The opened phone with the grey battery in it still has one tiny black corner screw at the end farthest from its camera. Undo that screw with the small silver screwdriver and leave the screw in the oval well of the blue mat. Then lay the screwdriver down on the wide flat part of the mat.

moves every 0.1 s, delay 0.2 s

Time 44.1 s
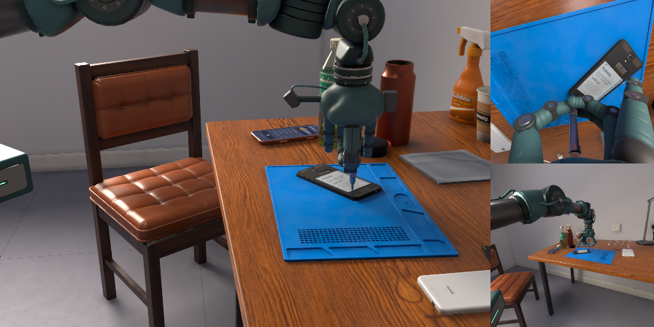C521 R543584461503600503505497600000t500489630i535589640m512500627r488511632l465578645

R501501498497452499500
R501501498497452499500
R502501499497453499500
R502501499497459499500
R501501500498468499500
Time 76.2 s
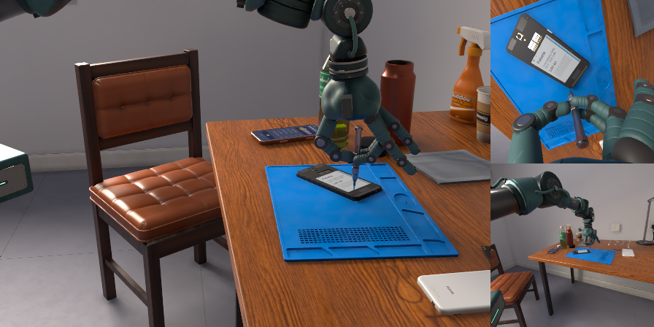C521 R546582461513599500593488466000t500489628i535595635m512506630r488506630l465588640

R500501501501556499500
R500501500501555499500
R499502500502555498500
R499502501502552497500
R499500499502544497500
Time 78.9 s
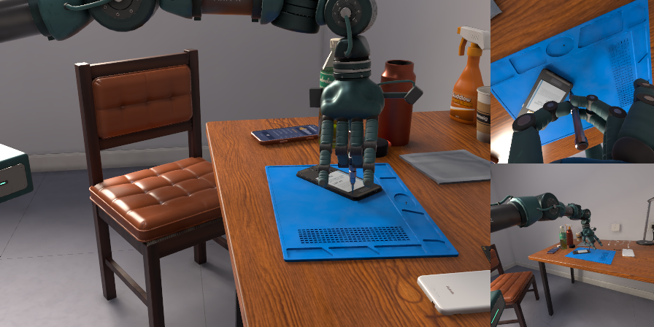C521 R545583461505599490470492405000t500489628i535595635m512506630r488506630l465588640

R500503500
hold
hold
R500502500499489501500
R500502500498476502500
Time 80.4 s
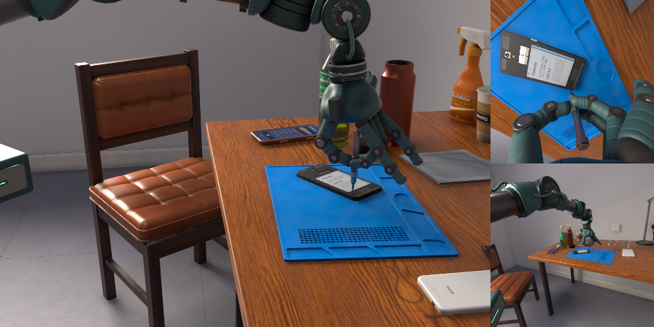C521 R545584461512599498589488457000t500489628i535595635m512506630r488506630l465588640

R500501498501450500500
R500502499500449499500
R500501499499449498500
R500501499499449498500
R499502500498450498500
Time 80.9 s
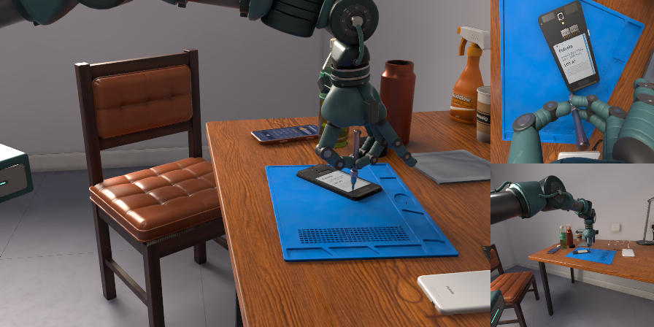C521 R545584461510599507590487542000t500489627i535595635m512506630r488506630l465588640

R499501500497451498500
R499501501497458498500
R499501500497467498500
R499501500498481499500
R500501501
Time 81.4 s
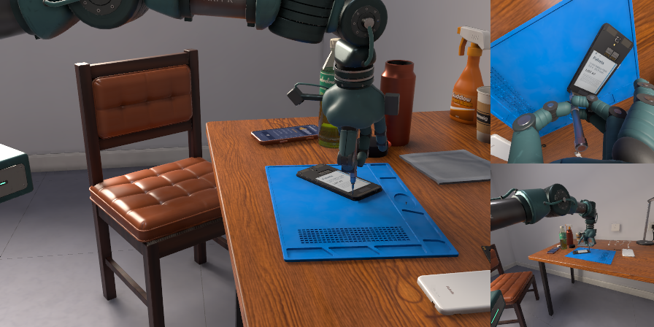C521 R545584461507599510532488594000t500489627i535595635m512506630r488506630l465588640

hold
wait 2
R500498500
R500496500
R500495500
R500497500500500500500
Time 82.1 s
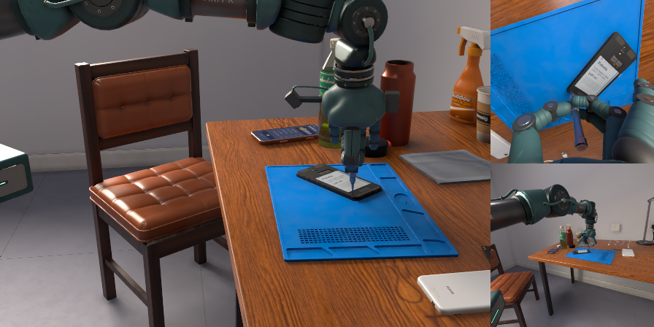C521 R544584461506599510521489597000t500489628i535595635m512506630r488506630l465588640

hold
hold
hold
R501500500501513501500
R501500500501527502500
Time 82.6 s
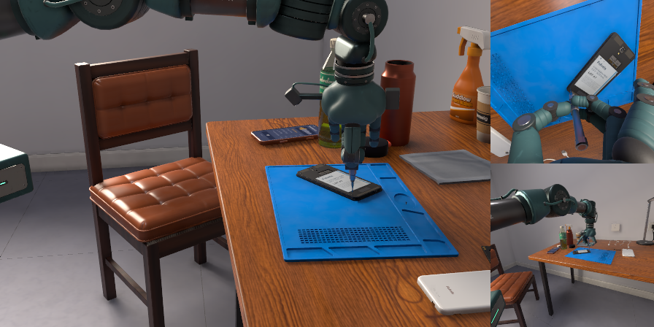C521 R544583461506599509521489597000t500489628i535595635m512506630r488506630l465588640

R501500500502542503500
R501499501502551503500
R501500500502557502500
R500500501501557501500
R500500501500557501500
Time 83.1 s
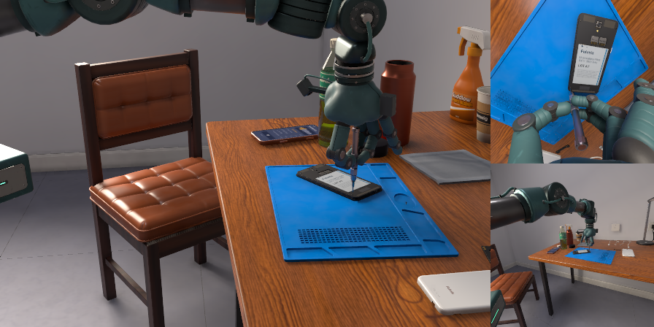C521 R545583461508599508573489568000t500489628i535595635m512506630r488506630l465588640

R501500502500557501500
R501500502500557500500
R501499501500557499500
R500500502499557499500
R500500501500557499500
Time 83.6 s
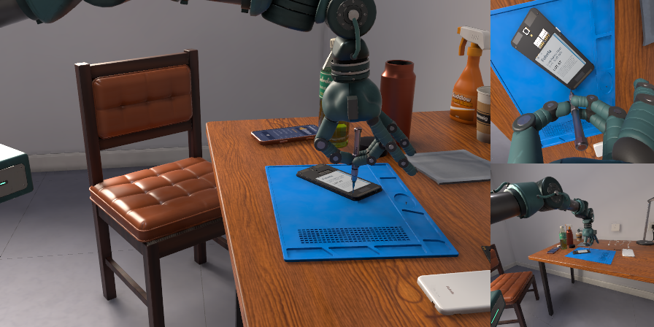C521 R545583461510599500597490476000t500489628i535595635m512506630r488506630l465588640

R500501501501557499500
R500501500501557498500
R500502500502557498500
R499501500503556498500
R499501499503548498500
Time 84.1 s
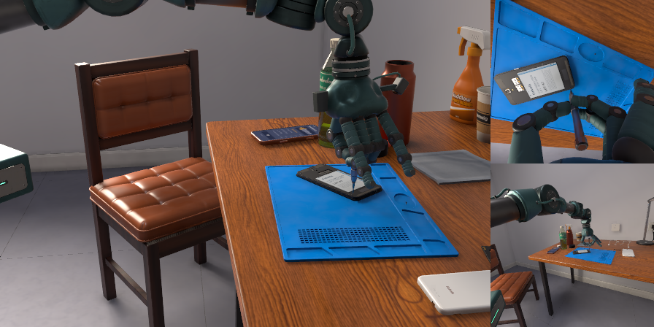C521 R545583461508599492533489406000t500489628i535595635m512506630r488506630l465588640

R499501500502537498500
R500501500501522498500
hold
R500502500500501500500
R500502500
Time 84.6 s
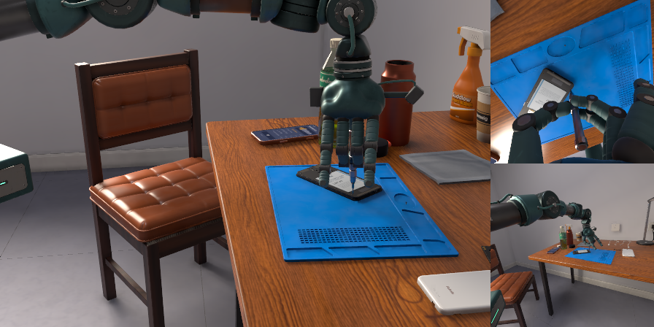C521 R545584461506599491469493405000t500489628i535595635m512506630r488506630l465588640

hold
hold
R499500500
R499498500
hold
hold
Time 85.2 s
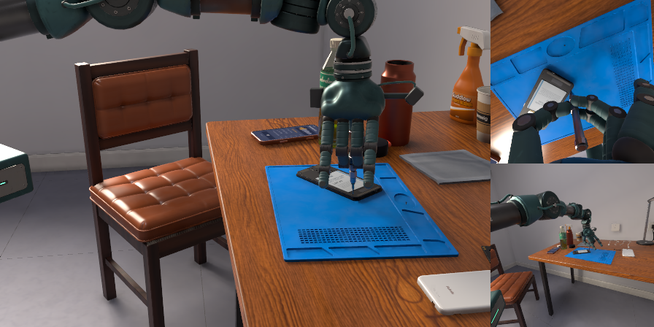C521 R545584461505599491470493405000t500489628i535595635m512506630r488506630l465588640

R500501500
R500503500
hold
hold
R500501500499489501500
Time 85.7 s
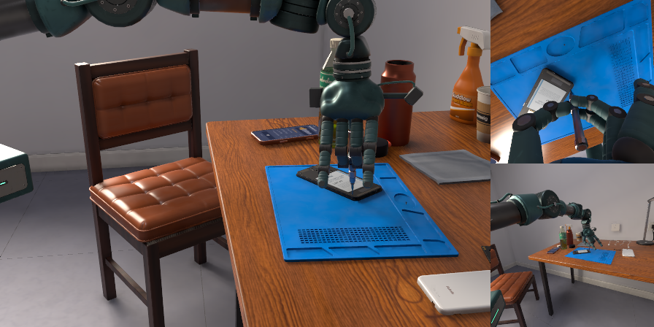C521 R545584461505599491470493405000t500489628i535595635m512506630r488506630l465588640

R501501500499476502500
R501501500498462503500
R500501500498455503500
R500501501498451503500
R500501500499449503500
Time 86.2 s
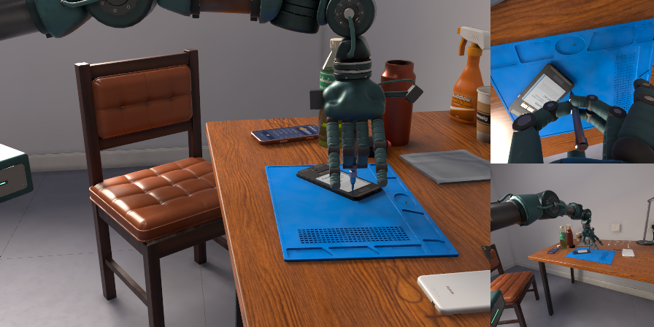C521 R545584461506599491498492400000t500489628i535595635m512506630r488506630l465588640

R501501500500449502500
R500501499500449502500
R500501499500449501500
R500501499500449501500
R500501498500449500500
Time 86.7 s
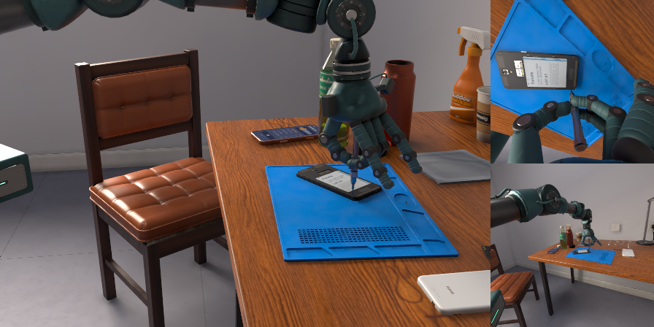C521 R545584461507600495575491434000t500489627i535595635m512506630r488506630l465588640

R500501499500449500500
R500501498500449500500
R500501499500449500500
R500501499500449499500
R499501499500450499500
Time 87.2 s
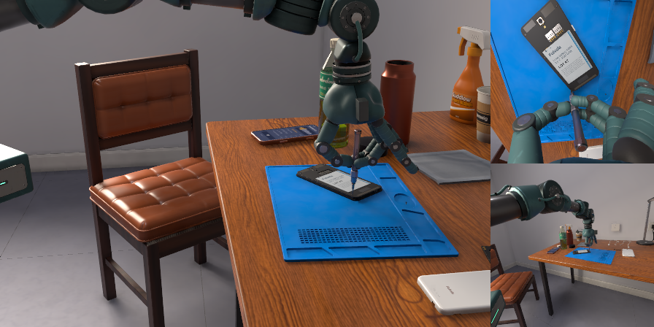C521 R545584461508600502598492516000t500489628i535595635m512506630r488506630l465588640

R499501499499450499500
R500501500498450498500
R500502500498457498500
R500501500498466499500
R500501500499480500500
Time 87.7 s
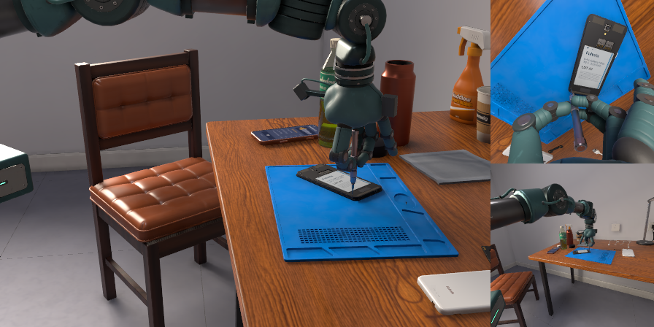C521 R545584461506600507551491586000t500489627i535595635m512506630r488506630l465588640

hold
hold
hold
R500499500500500500500
R500497500500502500500
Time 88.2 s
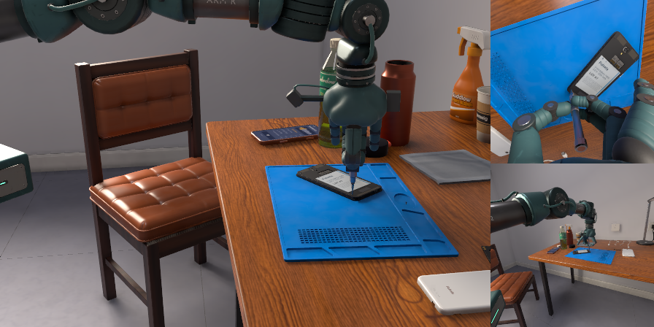C521 R545584461505600507520492598000t500489627i535595635m512506630r488506630l465588640

R500497500501513500500
R500497500501527501500
R501498500502542502500
R501499500502551502500
R501500500502556502500
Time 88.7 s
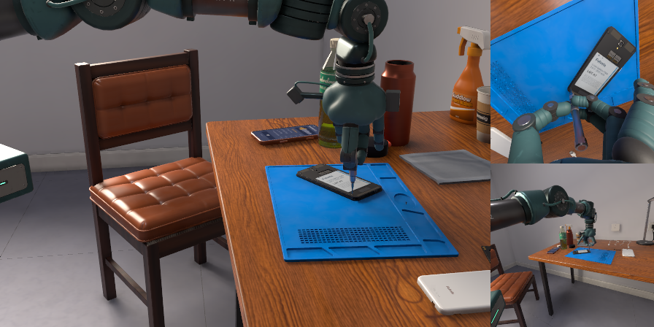C521 R545583461506600507537492593000t500489628i535595635m512506630r488506630l465588640

R500499501501557501500
R501500501501558501500
R500499502500557501500
R501500501500557500500
R500500502499557500500
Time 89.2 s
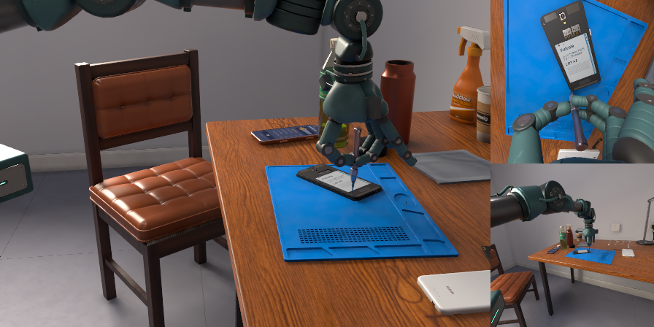C521 R545583461508600503597492525000t500489628i535595635m512506630r488506630l465588640

R500500501500557499500
R500501501500557499500
R500500500501557498500
R500501501501557498500
R500500499502557498500
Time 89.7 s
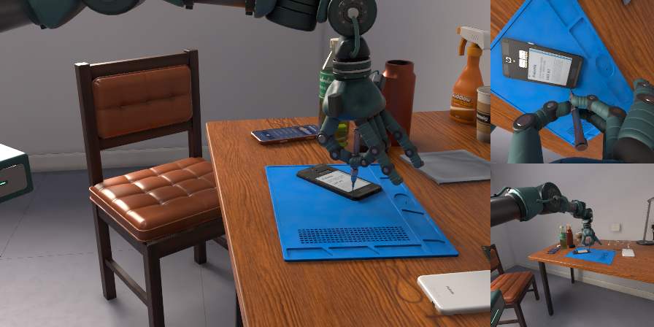C521 R545583461508600496574491433000t500489628i535595635m512506630r488506630l465588640

R499501500502556498500
R499501499502548498500
R499500500502538498500
R500501499501522499500
R499501500
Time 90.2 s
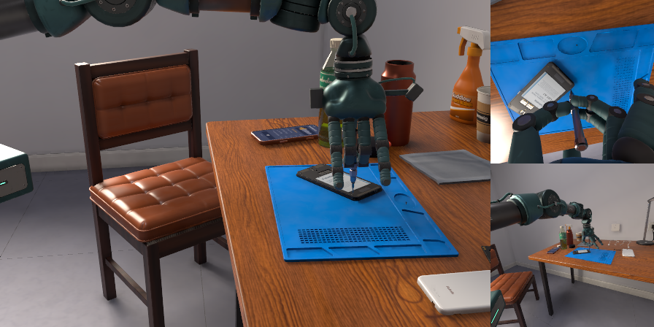C521 R545583461505600493489493401000t500489628i535595635m512506630r488506630l465588640

R500503501
R500502500
R500503500
hold
hold
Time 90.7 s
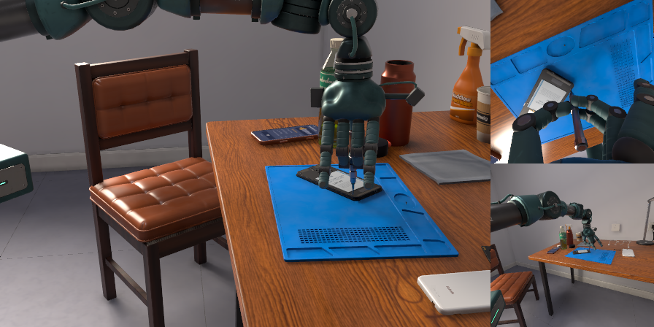C521 R545584461505600493470495405000t500489627i535595635m512506630r488506630l465588640

hold
R500500500
R499499500
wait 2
R500501500
R500502501
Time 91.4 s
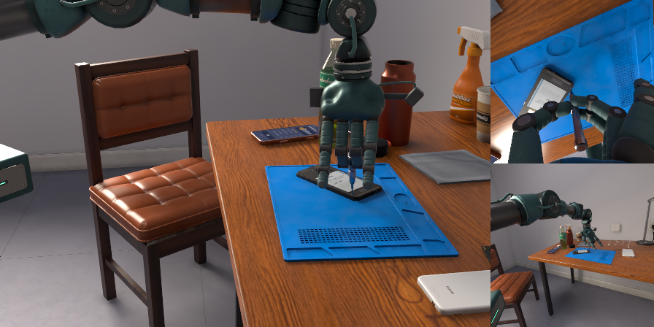C521 R545584461505600493470494405000t500489628i535595635m512506630r488506630l465588640

hold
R500501500501500500500
hold
hold
hold
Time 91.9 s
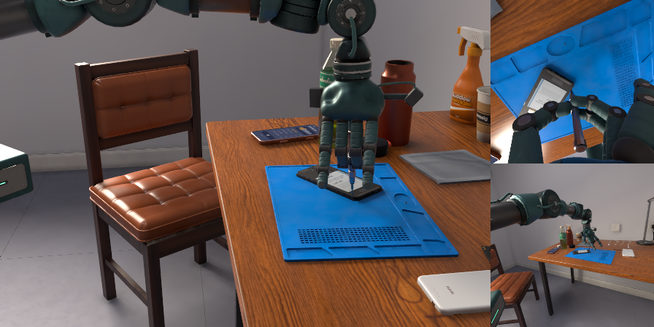C521 R545584461505600493470495405000t500489627i535595635m512506630r488506630l465588640

R501501500499489501500
R501501500498477501500
R501501501498464502500
R500501500498455502500
R500501500498450503500
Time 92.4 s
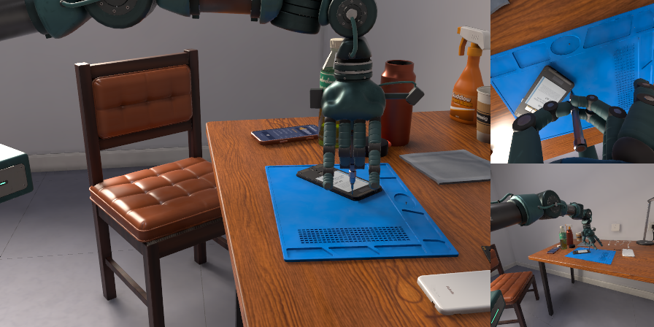C521 R545584461505600493484494401000t500489627i535595635m512506630r488506630l465588640

R500501500498448502500
R501501500498449502500
R501501499499450502500
R501501499499449502500
R500501498500449501500
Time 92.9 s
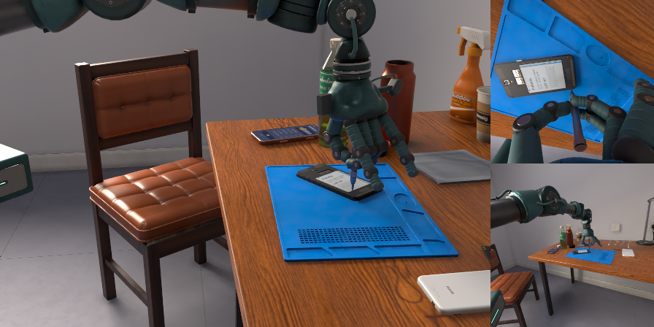C521 R545584461507600494562491422000t500490627i535595635m512506630r488506629l465588640

R500501499500449500500
R500501499500449500500
R500501499500449500500
R500501499500449500500
R500501499500449500500
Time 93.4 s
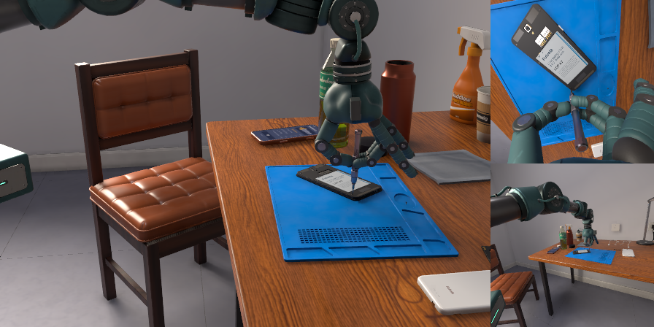C521 R545584461508600499600492498000t500489627i535595635m512506630r488506629l465588640

R500501499500449499500
R499501498499449499500
R499501499499450498500
R499501501499457499500
R500501500499466499500
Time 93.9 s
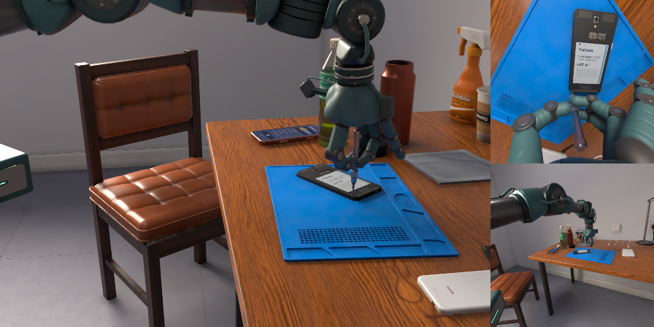C521 R545584461507600505565492576000t500489627i535595635m512506630r488506630l465588640

R500501501499480499500
hold
hold
hold
R500499500
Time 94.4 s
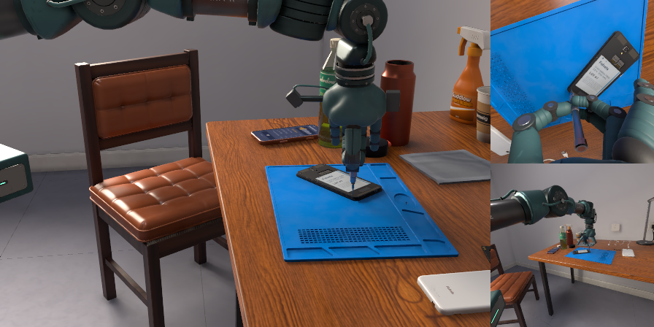C521 R545584461506600507520492598000t500490627i535595635m512506630r488506629l465588640

R500497500500503500500
R500496499501514501500
R501496500501527501500
R501498500501542502500
R501498501502551502500
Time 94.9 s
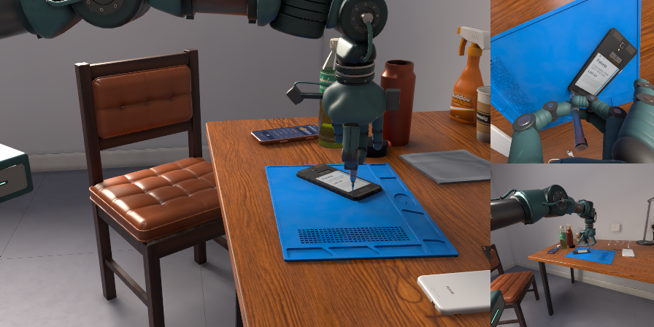C521 R545583461506600507532492594000t500489628i535595635m512506630r488506630l465588640

R500500500502556502500
R500500501501557501500
R500500502500557501500
R501499501500557500500
R501500501500557500500
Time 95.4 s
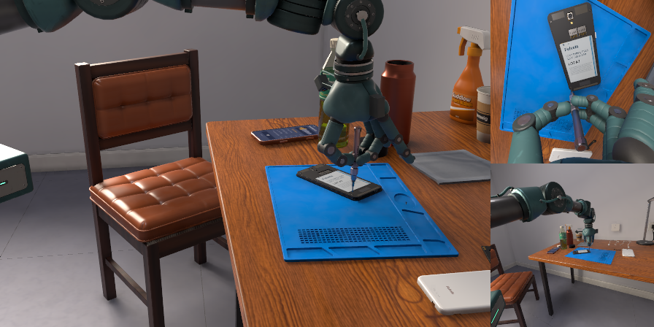C521 R545583461507600503594492534000t500489628i535595635m512506630r488506630l465588640

R500500502500557500500
R500500501500558499500
R500499500500557499500
R499500501501557498500
R499501501501557498500
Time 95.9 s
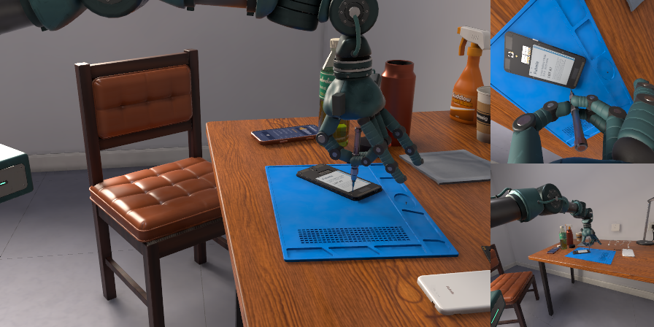C521 R545583461507600496580492440000t500489628i535595635m512506630r488506630l465588640

R499500500502557498500
R500501500503555498500
R499499499503547498500
R499500500502536498500
R499500499501521499500
